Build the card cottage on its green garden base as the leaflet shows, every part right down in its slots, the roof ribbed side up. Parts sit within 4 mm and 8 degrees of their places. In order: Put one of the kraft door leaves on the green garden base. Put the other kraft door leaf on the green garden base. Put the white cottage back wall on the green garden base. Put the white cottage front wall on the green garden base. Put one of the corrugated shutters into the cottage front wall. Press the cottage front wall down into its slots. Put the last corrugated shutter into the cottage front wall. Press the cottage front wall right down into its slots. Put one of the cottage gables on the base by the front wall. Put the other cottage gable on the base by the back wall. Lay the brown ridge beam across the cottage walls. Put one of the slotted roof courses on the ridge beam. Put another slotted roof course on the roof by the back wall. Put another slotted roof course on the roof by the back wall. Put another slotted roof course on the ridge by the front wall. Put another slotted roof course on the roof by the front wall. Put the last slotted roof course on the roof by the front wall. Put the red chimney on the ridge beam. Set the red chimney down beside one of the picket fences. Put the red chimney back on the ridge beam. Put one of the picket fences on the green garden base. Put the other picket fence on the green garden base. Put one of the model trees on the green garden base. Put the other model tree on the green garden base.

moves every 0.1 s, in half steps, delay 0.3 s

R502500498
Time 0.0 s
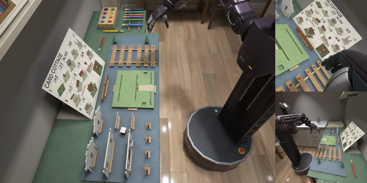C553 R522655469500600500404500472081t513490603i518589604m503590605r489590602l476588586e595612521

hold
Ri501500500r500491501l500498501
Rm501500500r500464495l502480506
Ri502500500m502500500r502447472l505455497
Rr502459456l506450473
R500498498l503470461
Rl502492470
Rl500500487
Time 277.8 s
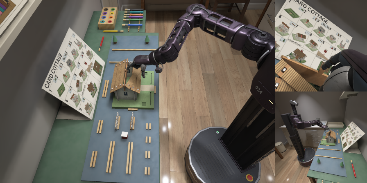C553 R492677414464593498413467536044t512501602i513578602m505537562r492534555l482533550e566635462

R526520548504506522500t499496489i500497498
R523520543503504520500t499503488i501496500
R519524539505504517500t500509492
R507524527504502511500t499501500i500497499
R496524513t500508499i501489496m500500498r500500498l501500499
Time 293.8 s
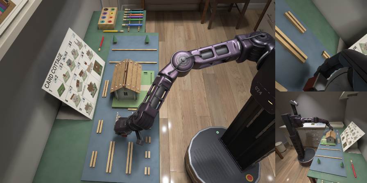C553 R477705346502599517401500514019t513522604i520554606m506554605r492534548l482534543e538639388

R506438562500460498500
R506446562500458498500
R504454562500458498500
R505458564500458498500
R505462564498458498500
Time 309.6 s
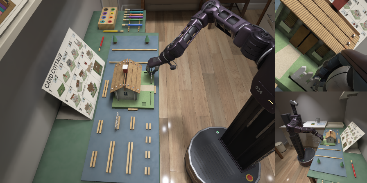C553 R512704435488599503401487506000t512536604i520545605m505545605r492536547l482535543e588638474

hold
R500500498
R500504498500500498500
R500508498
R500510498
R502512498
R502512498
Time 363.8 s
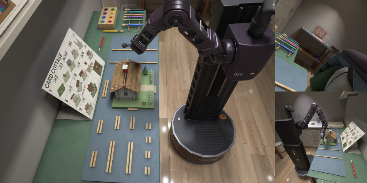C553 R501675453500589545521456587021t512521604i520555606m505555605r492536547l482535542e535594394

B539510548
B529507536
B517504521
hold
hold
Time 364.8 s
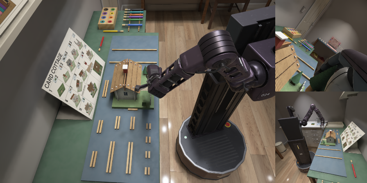C553 R508675405491589544502456590021t512521604i520555606m505555605r492536547l482535542e553594354

hold
R501498496500504500500
R498500488500510500500
R494516477500520500500
R491536469500530500500
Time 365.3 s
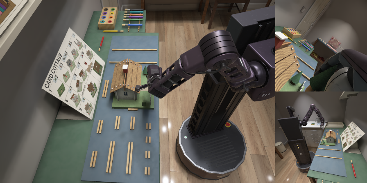C553 R508675404491589544503456590021t512521604i520555606m505555605r492536547l482535542e553594354

R487552462500536500500e445560477
R485560460500536500500e445570473
R486566464500530500500e446572481
R487570470498524500500e453572486
R488566480498518502500e461570482
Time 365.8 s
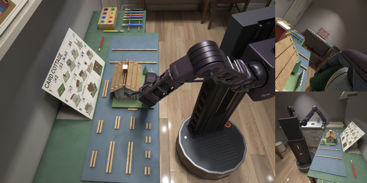C553 R505684397502589545524455586021t512521604i520555606m505555605r492536547l482535542e543604350

R487560486498512502500e467562487
R490556488500508500500
R490554491500504500500
R493546493
R495532497
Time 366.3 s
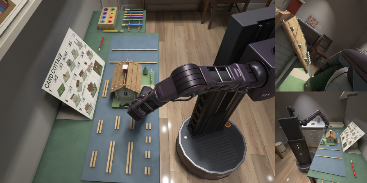C553 R502700391509589544537456582021t512521604i520555606m505555605r492536547l482535542e534620347

R499516496
hold
R502500500
hold
hold
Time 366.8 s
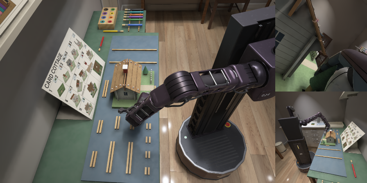C553 R501707390509589544537456582021t512521604i520555606m505555605r492536547l482535542e531626348

R500500500
R500502500
R500508500500502500500
R502510498
R502510498
R504508499
hold
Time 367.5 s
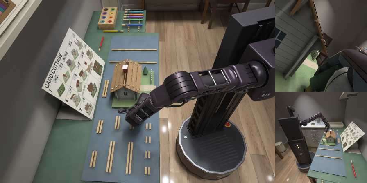C553 R500708391509589544538456581021t512521604i520555606m505555605r492536547l482535542e530628348

hold
R502500500
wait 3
Rt502513497i499491498m500494498
R502498498t501505499i500497499m500498499
Rt500499500i500501500m500501500
R502496498t500497500i500503500m500503500
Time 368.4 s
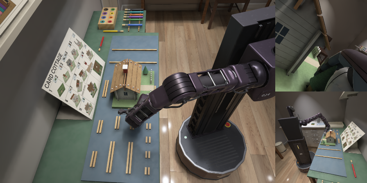C553 R500710390509589544538456581021t512521604i520555606m505556605r492536547l482535542e530628348

R502496498t500495500i499505500m500505500
R502496498t500493500i499508499m500507500r500499504l500499503
R502496498t500496500i500505499m500505500r500499503
R502494498t501497500m500502500r500498506l500498505
R499486496r500500503l500499502
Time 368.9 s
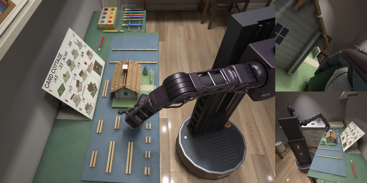C553 R500709390509589544538456581030t512517604i520560606m505560605r492536547l482535542e530628348

R499474492t501500500r500500503l500500501
R498452486t500501500r500500502l501500501
R499436482t500499500i500502500m501502500r500499502e522464488
R505434481e528462483
R513444482500498500500t500494500i500506500m500506500r500500501l500500501e528464483
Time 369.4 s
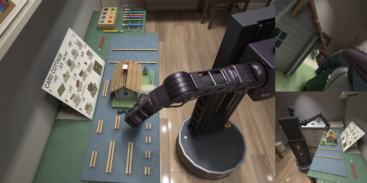C553 R500707389509589544538456581037t513514604i520564605m505564605r492535553l481533547e531626348

R526458473500486500500t500483500i500517500m500517500l500500501e536460474
R535474468500476500500t500477499i500522499m500523500l500500502e543460468
R542486462500466500500
R541496465500464500500
R539500467500462500500i500502500
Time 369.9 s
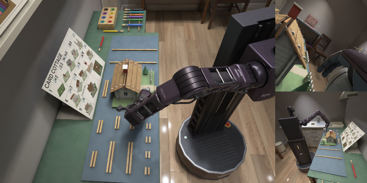C553 R502693383507589544533456583062t513503605i520577606m505577606r492534555l482533549e540614342

R539504467500462500500
R539504465500460500500
R537502467500462500500
R532500472500468500500
R527502479500476500500
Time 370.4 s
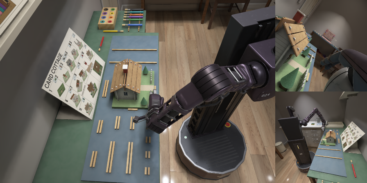C553 R511692375492589544506456590081t513489603i520589604m506590605r492534555l482533550e552607334

R516502487500486500500
hold
hold
hold
hold
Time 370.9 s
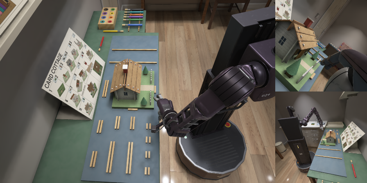C553 R517693369483589542487456589081t513489603i520589604m506590605r492534555l482533550e559605330

hold
hold
hold
hold
hold
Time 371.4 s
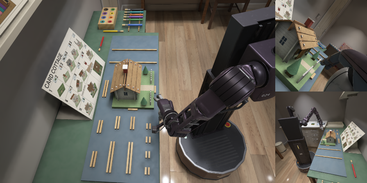C553 R517693369483589542487456589081t513489603i520589604m506590605r492534555l482533550e559605330

hold
hold
hold
hold
hold
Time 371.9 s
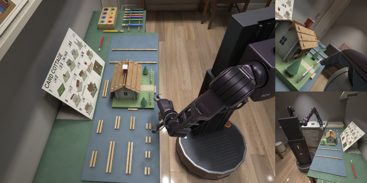C553 R517693369483589542487456589081t513489603i520589604m506590605r492534555l482533550e559605330

done
